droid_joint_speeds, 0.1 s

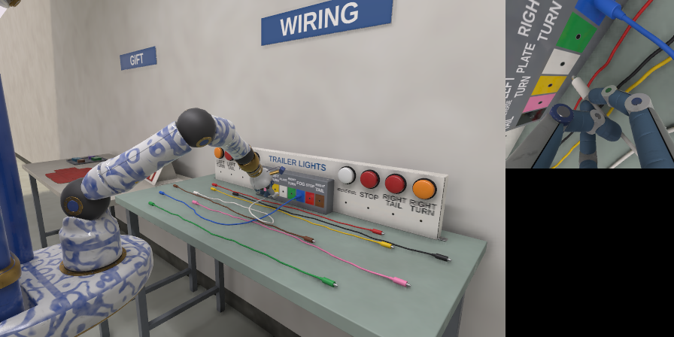R joints 56 55 64 96 -89 31 -131, 705 -127 56, 67 -2 -75, -74 1 -67, 13, tips 0 26 110, 8 2 143, -9 2 143. Torso joints 501. Base. Camera -257 -800 426, 76 61 -22, 62 -78 -1

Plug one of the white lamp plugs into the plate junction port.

[-0.05, 0.00, -0.09, -0.03, -0.27, -0.15, 0.34, 1.00, 0.000, 0.000, 0.000, 0.000, 0.000, 0.000, 0.000, 0.000, 0.000, 0.000, 0.000, 0.000, 0.00]
